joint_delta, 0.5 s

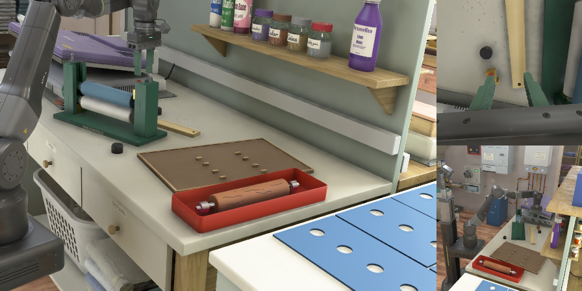R joints -25 43 43 0 94 -75, 649 200 154, -1 -1 -100, -98 -18 1, 43. Torso joints 354. Camera -444 -1162 570, 69 64 -35, 70 -71 7

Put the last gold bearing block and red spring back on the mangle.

R480604443501449520500
